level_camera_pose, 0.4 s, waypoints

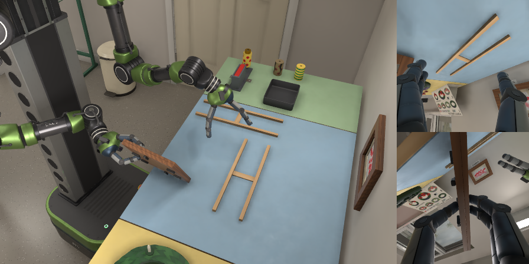R -200 853 781, 92 0 -40, 35 -46 82, 11, tips 0 -14 143, 12 15 146, -12 15 147. L 105 834 887, 27 80 -54, 96 -17 23, 126, tips 0 75 145, 12 -74 146, -12 -74 147. Base. Camera 1722, 0 69 72, 100 0 0
R450713445592500460535454582011t500500500i500500500m500500500 L526708472527580446596483523126t500500500i500500500m500500500 B500500500

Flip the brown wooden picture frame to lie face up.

R450721446592500461521417551000t500522489i500478489m500476488
